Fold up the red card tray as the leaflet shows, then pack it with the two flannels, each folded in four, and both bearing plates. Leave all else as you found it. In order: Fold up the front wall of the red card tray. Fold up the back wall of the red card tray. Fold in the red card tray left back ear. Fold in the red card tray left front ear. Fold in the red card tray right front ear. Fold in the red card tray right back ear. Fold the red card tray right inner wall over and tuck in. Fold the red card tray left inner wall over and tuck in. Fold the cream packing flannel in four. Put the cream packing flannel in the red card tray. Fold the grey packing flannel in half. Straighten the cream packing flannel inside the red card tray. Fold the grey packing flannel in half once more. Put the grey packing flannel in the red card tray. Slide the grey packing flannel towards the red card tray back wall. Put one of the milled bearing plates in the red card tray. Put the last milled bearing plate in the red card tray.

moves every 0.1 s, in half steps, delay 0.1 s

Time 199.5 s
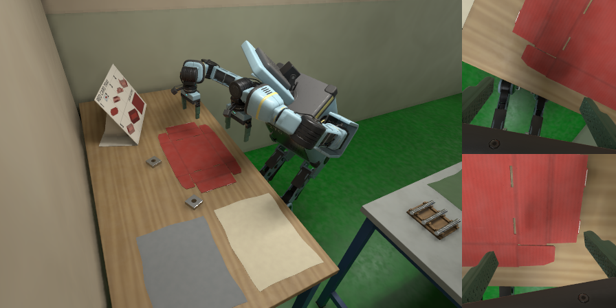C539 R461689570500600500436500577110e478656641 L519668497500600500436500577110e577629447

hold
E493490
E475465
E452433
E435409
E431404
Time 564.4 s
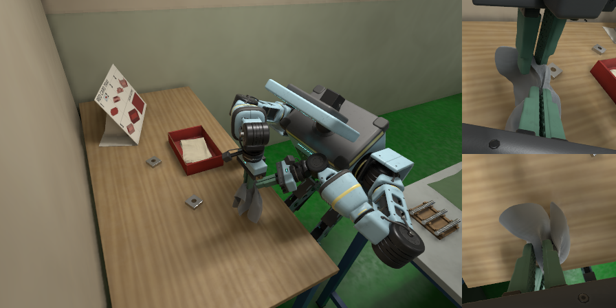C539 R526666418500600500455500590011e524633491 L535668422412548503503500600003e624654355

hold
hold
hold
hold
hold
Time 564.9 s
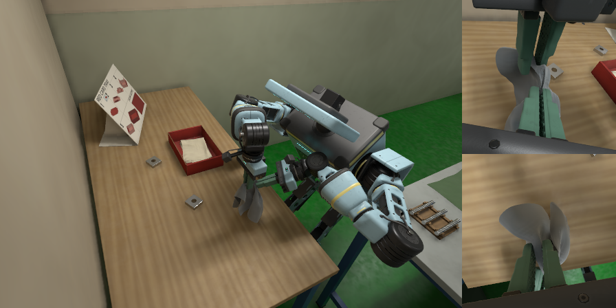C539 R526666418500600500455500590011e523633491 L535668422412548502502500600003e623654355

hold
hold
hold
hold
hold
hold
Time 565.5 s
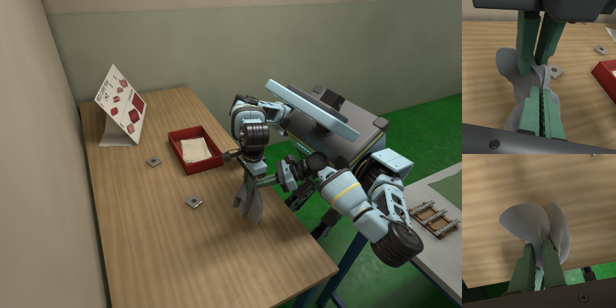C539 R526666418500600500455500590011e523633491 L535668422412548502502500600003e623654355

hold
L502498501500500500524
hold
hold
L500502500
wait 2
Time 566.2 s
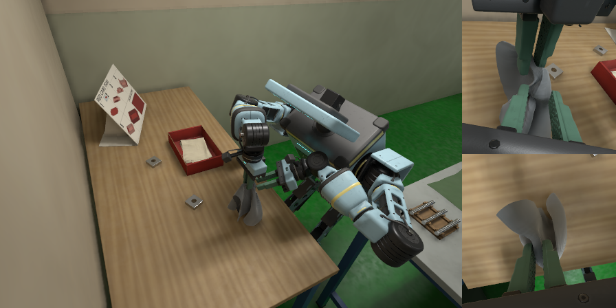C539 R526666418500600500455500590011e523633491 L535668422412548502502500600027e623654355

L500500500
L504498501
L510494499
L517490499
L522488500
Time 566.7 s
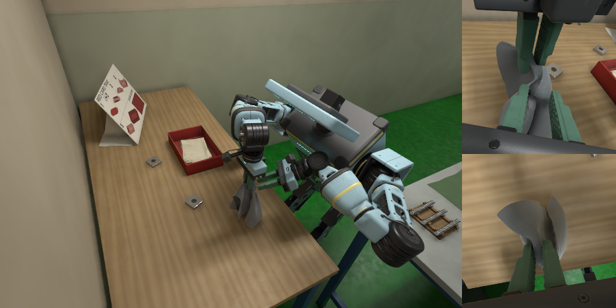C539 R526666418500600500455500590011e523633491 L537667422412548502502500600027e625653355

L522488500
L520490499
hold
hold
L500500500
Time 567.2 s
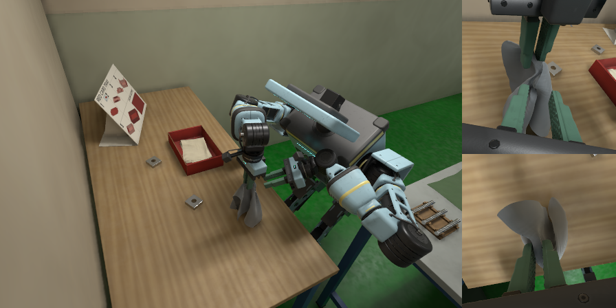C539 R526666418500600500455500590011e523633491 L541665422412548502502500600027e627652354

hold
hold
hold
L501504498510494499506
R497498501500502500500 L501508498521488497500
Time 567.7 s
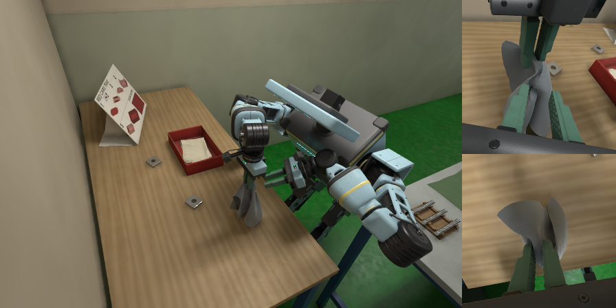C539 R526666418500600500455500590011e523633491 L541665422412548502501499600027e627652354

R494498501 L501508496525488495500
R494496501 L501508496527488496500
R494496501 L502508497527486499500
R493494500 L502510497526486498500
R490494501 L502510497527486496500
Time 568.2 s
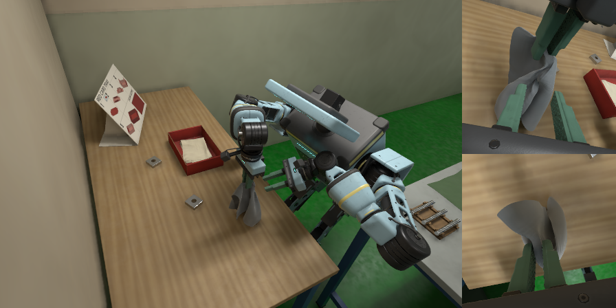C539 R524666418500600500456500590011e523633491 L542667421414550503490477597033e628655353

R490494501 L501508496528486497500
R489492502 L499510497528486497500
R489490502 L501510498528484497500
R486490503 L501510498528484497500
R484490502 L501510498528484497500
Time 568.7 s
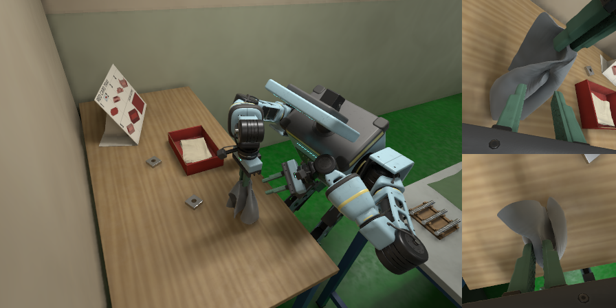C539 R522664418500600500456500590011e524632491 L542670420415552505476453585033e628660353

R484490502 L499510497528484497500
R484490502 L498510499530482498500e502510497
R484490502 L498510499530482498500
R484490502502500501500 L500510500530482498500
R484488502 L500512500530480498500
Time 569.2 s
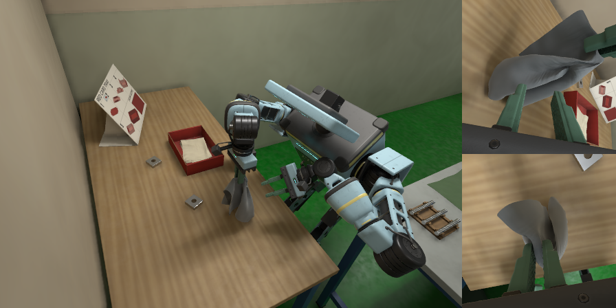C539 R517661419500600500456500590011e525632490 L542673419416553506461431561033e628664353

R483490503 L498514499530480498500
R483488503 L496512499530482498500
R483488503 L494512498530482498500
R484490502 L494514498530480498500
R484490502 L493514500532480499500
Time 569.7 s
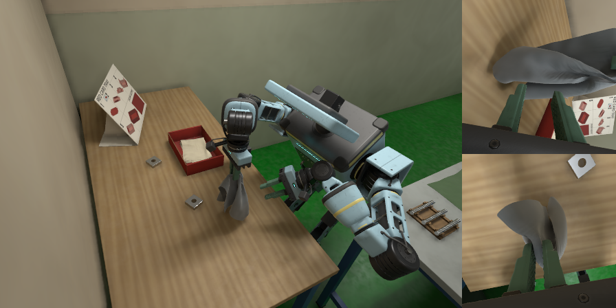C539 R513658420500600500456500590011e526631490 L541676419416553506451419534033e627669353

R487492501 L493512500532480499500
R487492501 L494512498530480498500
R487492501 L493514500530480498500
R489492502 L493512500532480499500
R492494502 L493512500532482499500
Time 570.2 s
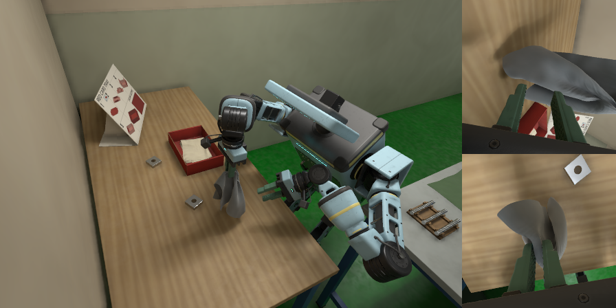C539 R509655420500600500456500590011e528630488 L539679419416553506447415499033e625676354

R492494502 L493510500530482498500
R493496500 L493510500530480498500
R494496501 L493508500530480498500
R497498501 L494508498530480498500e494514506
R498498499 L496506499530480498500
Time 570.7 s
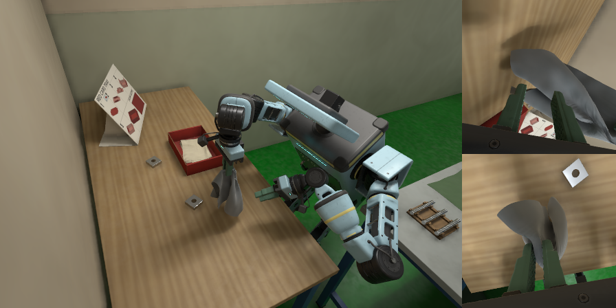C539 R507654421500600500456500590011e529630487 L537682419416553506449423461033e623683356

L494506501529482500500
R500500500 L494506501529482500500
L496506499530480498500
L496506499530480498500
L494506501529480500500
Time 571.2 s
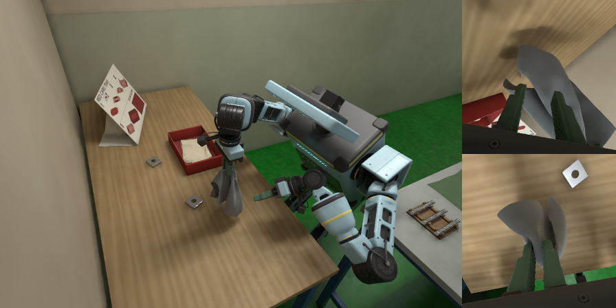C539 R507654421500600500456500590011e529630487 L536684419415553506457438435033e622687357

L496506502529482500500
L494504501528482501500
L494504501528480501500
L494504501529482500500
L494504501529482500500
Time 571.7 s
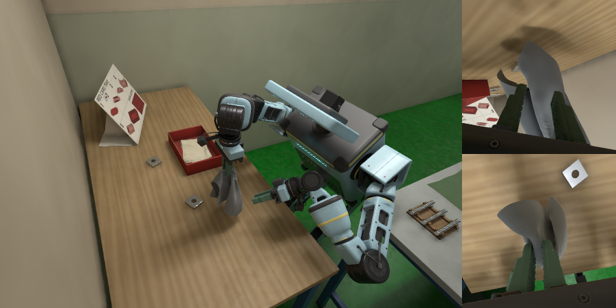C539 R507654421500600500456500590011e529630487 L534685419414552505472461412033e620695361

L496504502526482500500
L496502502526482500500
L496502502526482500500
L494502501526482500500
L494502501525484502500e496514509
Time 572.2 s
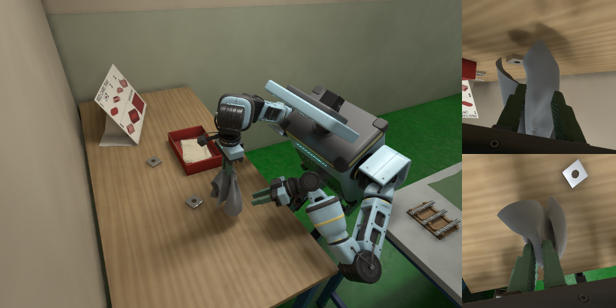C539 R507654421500600500456500590011e529630487 L533686420414551504486484402033e618700364

L496502502523486501500
L499500502514490500500
hold
hold
hold
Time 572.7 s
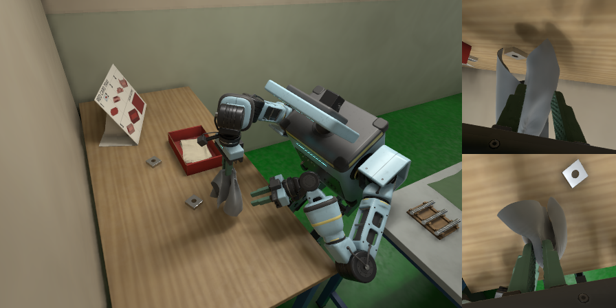C539 R507654421500600500456500590011e529630487 L532686420413550503497500400033e616703366

hold
L498506503500498500504
L497514505500494500509
L493520507500492500500
L492522509500490500504
L491524511500490500500
L490526512500490500500
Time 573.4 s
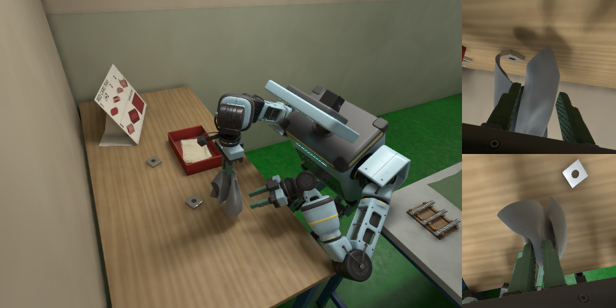C539 R507654421500600500456500590011e529630487 L531690421413550496504499400046e614705369

L488536521501492498500
R496500502 L501502503501502498500
hold
hold
hold
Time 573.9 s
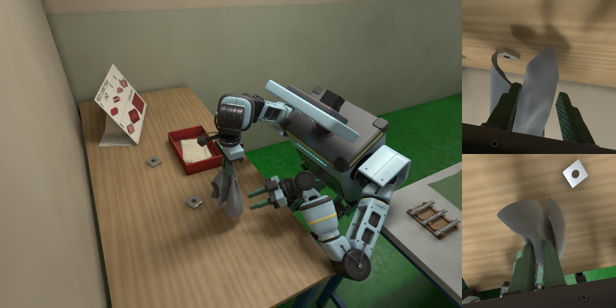C539 R507654421500600500456500590011e529630487 L530690420413549494506499400046e614705369

hold
L499500502500500500500e502492494
Le502484489
Le503480488
L501500498
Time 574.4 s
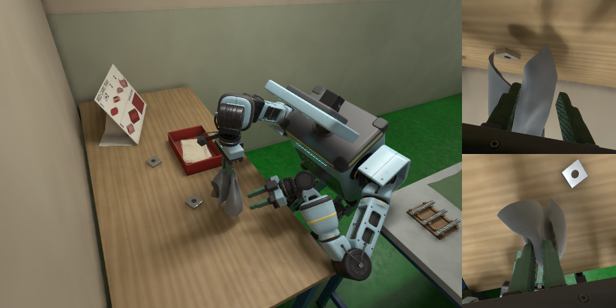C539 R507654421500600500456500590011e529630487 L530690420413549494506499400046e614703368

hold
hold
hold
hold
hold
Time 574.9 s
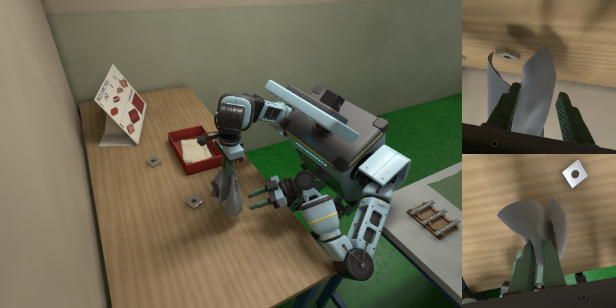C539 R507654421500600500456500590011e529629487 L530690420413549494506499400046e615702367

hold
hold
hold
hold
hold
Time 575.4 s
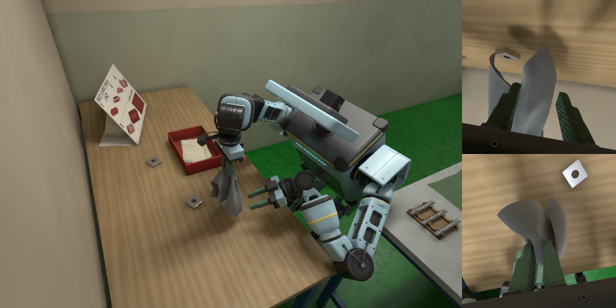C539 R507654421500600500456500590011e529629487 L530690420413549494506499400046e615702367

hold
hold
hold
hold
hold
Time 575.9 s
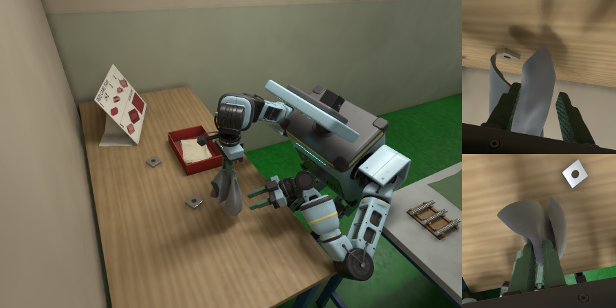C539 R507654421500600500456500590011e529629487 L530690420413549494506499400046e615702367

hold
hold
hold
hold
hold
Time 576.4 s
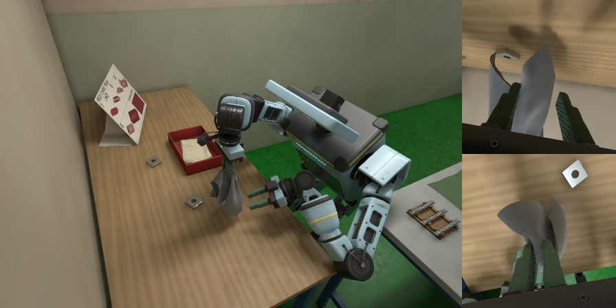C539 R507654421500600500456500590011e529629487 L530690420413549494506499400046e615702367

hold
hold
hold
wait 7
Le502482489
Le504456476
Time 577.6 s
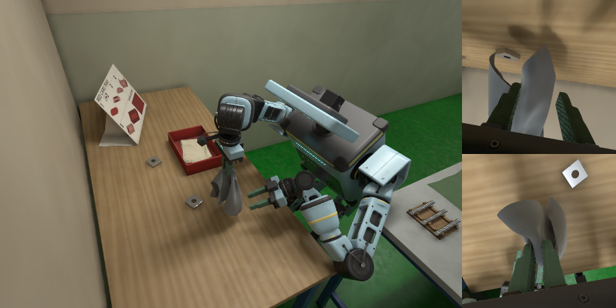C539 R507654421500600500456500590011e529629487 L530690420413549494506499400046e615702367

Le507440471
R500500500 Le509436472
Le508432474
L500500500e505430477
Le508434481
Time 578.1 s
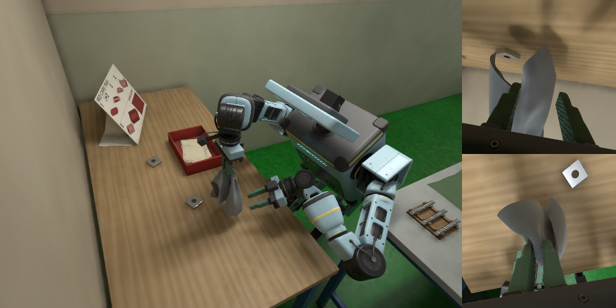C539 R507654421500600500456500590011e529630487 L530690420413549494506499400046e616683359

Le506436487
Le504434491
Le505434492
Le505434496
Le506432499
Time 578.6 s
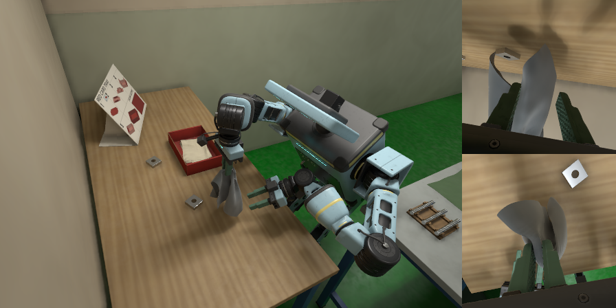C539 R507654421500600500456500590011e529630487 L530690420413549494506499400046e617669357

Le502434504
Le501438506
L500500500e504448505
Le502470504
hold
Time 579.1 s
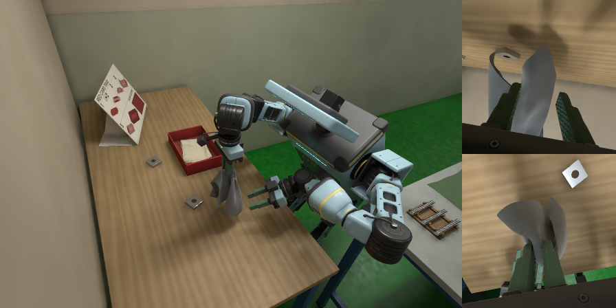C539 R507654421500600500456500590011e529630487 L530690420413549494506499400046e618651358

hold
hold
hold
hold
R500498500 L501498503502498501500
R500494500 L498496506
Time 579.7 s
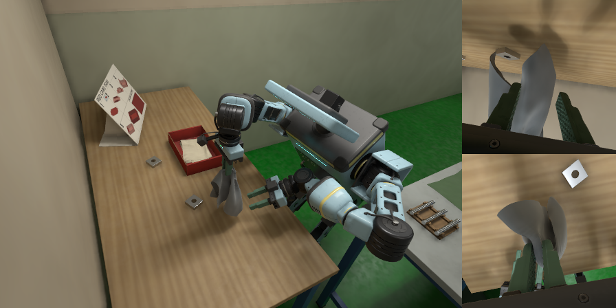C539 R507654421500600500456500590011e529630487 L530690420413549494506499400046e618651358

R500488500 L496496509501496498500
R500484500 L495496511501494498500
R502482501 L495496511
R502480501 L493496510500496500500
R501482498 L493498507500496500500
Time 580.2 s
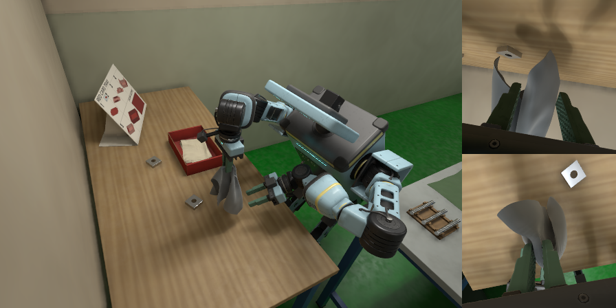C539 R507650421500600500456500590011e532628485 L529689423414550492510500400046e614650360

R500484500 L491500506500496500500
R500488500 L488504504
R498490499 L486506503500498500500
L486508500500498500500
L485508497500498500500
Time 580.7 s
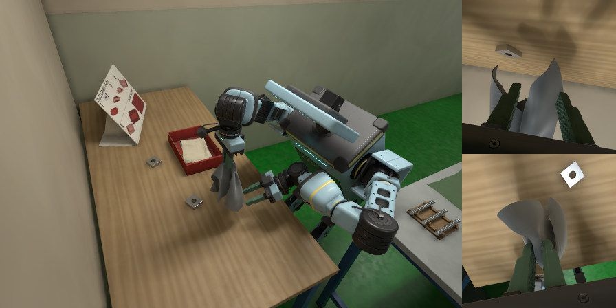C539 R507646420500600500456500590011e537627482 L526690424414550489513500401046e610650362

R499500502 L485510497500498500500
L484510495e492502504
L484510495e495500504
L486510493
L488510492
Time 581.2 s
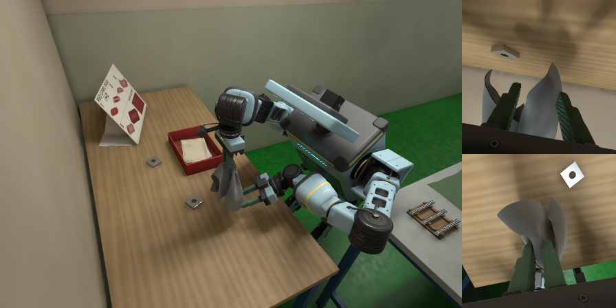C539 R507646421500600500456500590011e537626482 L522692423414550488514500401046e608652363

L492508495
hold
L498502499
hold
hold
hold
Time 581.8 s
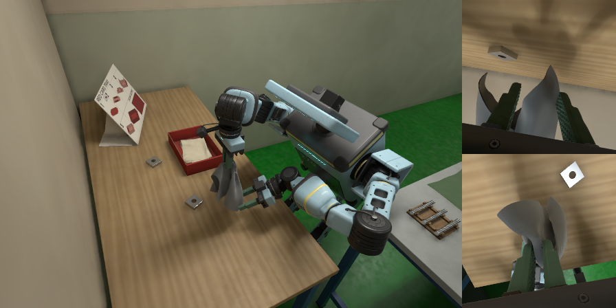C539 R507646421500600500456500590011e537627482 L520694422414550488514500401046e607653363

hold
hold
L497500501500498500483
L497498501500498500468
L496498499
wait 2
L500500500500500500493
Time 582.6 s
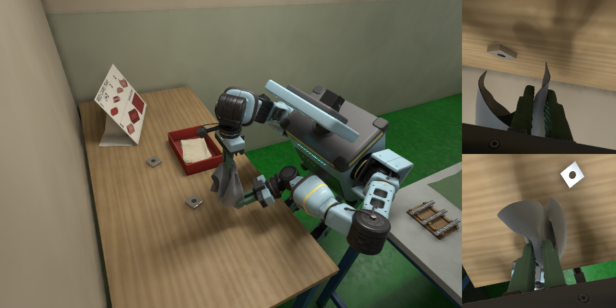C539 R507646421500600500456500590011e537627482 L519693422414550487515500401014e607653364

L500500500500500500493
L500500500500500500495
hold
hold
hold
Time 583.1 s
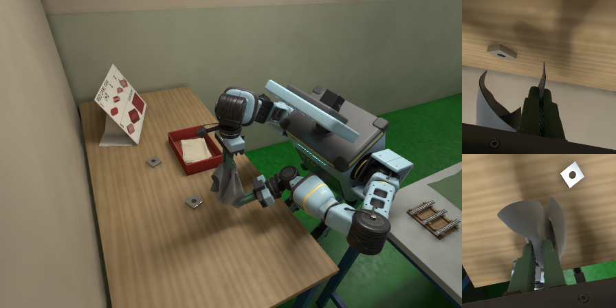C539 R507646421500600500456500590011e537627482 L519693422414550487515500401003e607653364

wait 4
R501502506 L502496501497502498500
R501506510 L505494503492506497500
R501506513 L508492505489508498500
R502506516 L512490503488506497500
R502508518e470496538 L512486503486508496500
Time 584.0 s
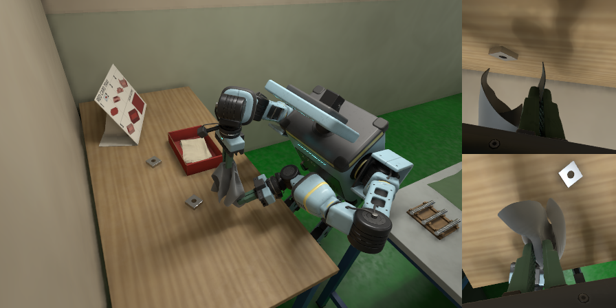C539 R507647422500600500456500590011e532627486 L521692422414550488511495401003e607651364

R503510521498498499500 L513486506484510495500
R505510522 L513486506483510493500e507466504
R503514524 L514488504481510492500e504466508
R503514524 L514488504481512492500e507466507
R503514524 L516490505479512491500e506472506
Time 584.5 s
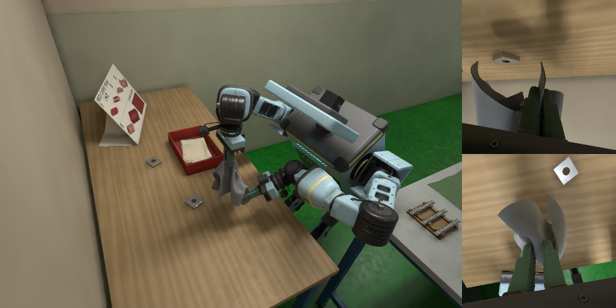C539 R508650428500600500455500589011e523627496 L524689424416553487502479402003e609644365

R503516524 L517490504479512491500e504476508
R502516526 L514492504478512493500e504474508
R502518526 L515492503478512493500e506470509
R503520524 L515494503478512490500
R505518522 L514494504478512490500e502486504
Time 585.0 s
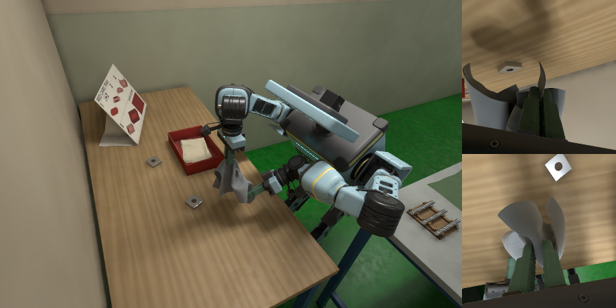C539 R509655435500600500455500590011e517629505 L529686425418556486489461409003e610636367

R503518521 L512496503479512491500e499506497
R501518520 L512496500481512492500
R502520518 L512496500481512492500e500502500
R503518517 L511496502481510492500e497508498
R502516516 L509498501484508492500
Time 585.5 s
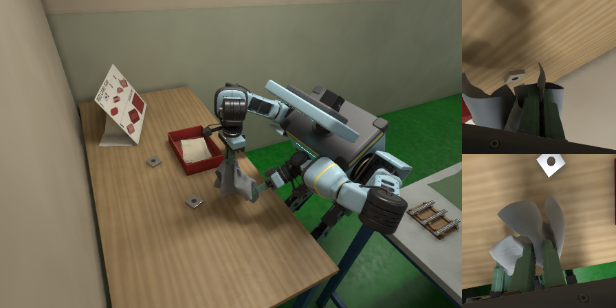C539 R510661441500600499455500589011e512632513 L532685425422560484474444422003e611635367

R503516514 L507498500486508493500
R502514511 L507500500487506494500
R501512510 L506502502491506496500
R502510508 L504500501492506497500
hold
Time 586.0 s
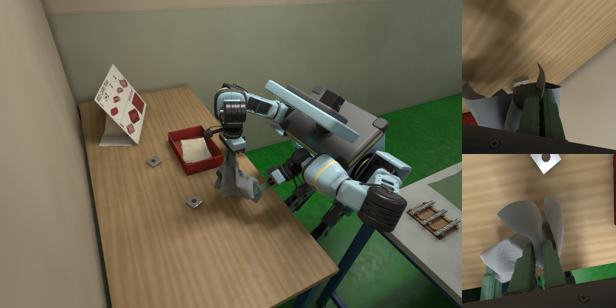C539 R510664444500600500455500590011e510634516 L534685425423562481466437430003e610633368

L500500500498500499500
L500500500
hold
hold
hold
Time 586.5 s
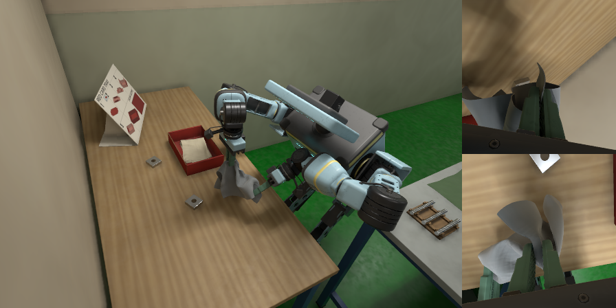C539 R510665445500600500456500590011e510634517 L535685425424562481465436432003e610633369

hold
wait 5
R502510497 L502500497496502499500
R507518493 L505500492492504497500e504508493
R511522490 L509500489491504496500e505514489
R512524489 L510502488491504496500e507510490
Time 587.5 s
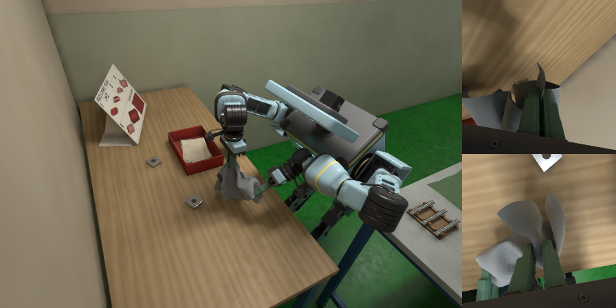C539 R511667444500600500455500590011e510635517 L535685424424562480463434435003e611634368

R510524488500502500500 L510502488491506496500e511504490
R512524486 L513502484490506493500
R512524482 L517502482490506493500
R513524477 L518502480490506493500
R512524474 L519504479488506492500e519510486
